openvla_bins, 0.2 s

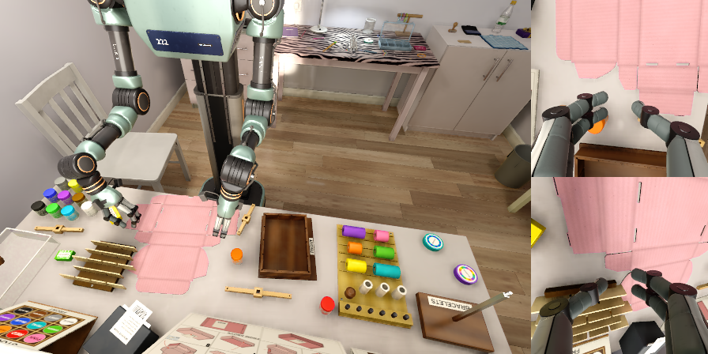R -453 151 856, 32 78 54, 94 -23 -24, 30, tips 0 -24 146, 12 23 147, -12 23 147. L -139 156 814, -28 73 62, 8 -63 77, 30, tips 0 24 146, 12 -23 147, -12 -23 147. Base. Camera 817, 1 -67 -74

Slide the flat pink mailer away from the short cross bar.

128 128 128 128 128 128 60 128 128 128 128 128 128 128 128 128 123 135 131 107 161 164 60 128 128 128 128 128 128 128 128 128 128 128 128
